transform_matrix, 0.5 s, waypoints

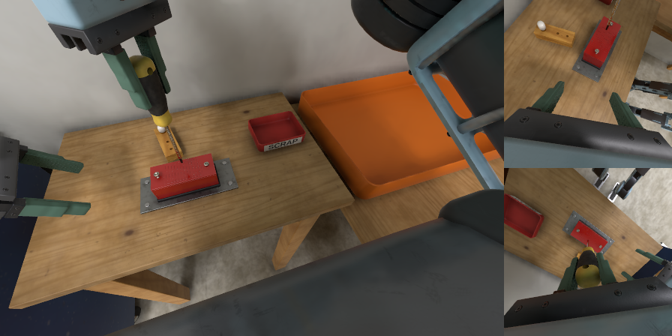R 479 36 234, -3 -1 -100, -75 66 2, 31. L 452 206 108, 14 -55 -82, -97 -26 1, 85. Base. Camera 198 -22 400, 56 -17 -81, -30 -96 0
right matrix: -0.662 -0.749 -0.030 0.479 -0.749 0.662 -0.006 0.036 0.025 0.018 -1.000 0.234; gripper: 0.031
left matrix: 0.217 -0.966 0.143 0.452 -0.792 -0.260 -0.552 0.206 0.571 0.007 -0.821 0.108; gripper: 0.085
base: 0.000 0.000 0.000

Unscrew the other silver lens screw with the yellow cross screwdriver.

right matrix: -0.976 -0.215 -0.041 0.481 -0.216 0.976 0.009 -0.009 0.038 0.018 -0.999 0.239; gripper: 0.000
left matrix: 0.217 -0.966 0.143 0.452 -0.792 -0.260 -0.552 0.206 0.570 0.007 -0.821 0.107
